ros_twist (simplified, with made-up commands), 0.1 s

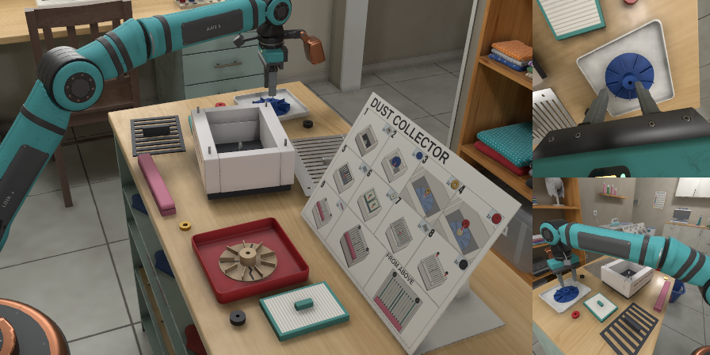R 976 -149 76, -1 0 -100, 55 84 -1, 48. Camera -144 -1240 775, 60 59 -54, 70 -71 1

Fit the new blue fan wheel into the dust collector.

twist: {linear: {x: 0.008, y: 0.011, z: -0.012}, angular: {x: 0.00, y: 0.00, z: 0.00}}
gripper: {position: 0.048}
